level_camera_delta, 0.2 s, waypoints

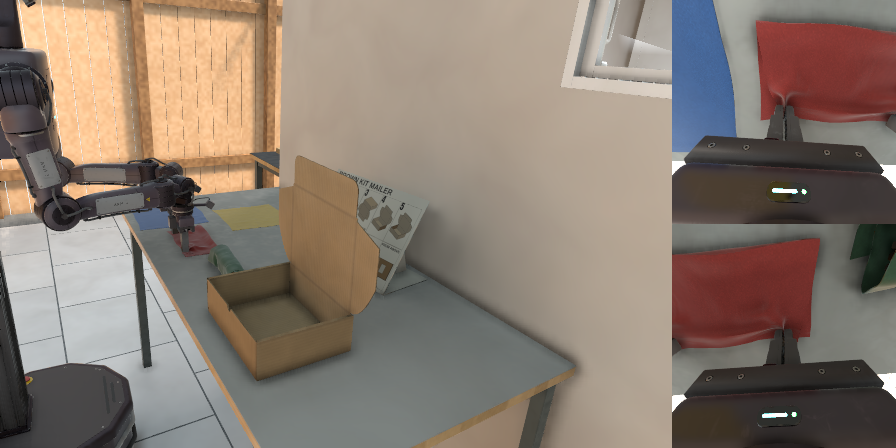R -459 644 1446, 1 100 0, 47 0 -88, 2. L -540 643 1597, 0 100 0, 48 0 -88, 3. Base. Camera 1461, 2 34 94, 100 -6 0

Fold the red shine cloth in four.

R500500500499500500511 L500501500500500500510 B500500500
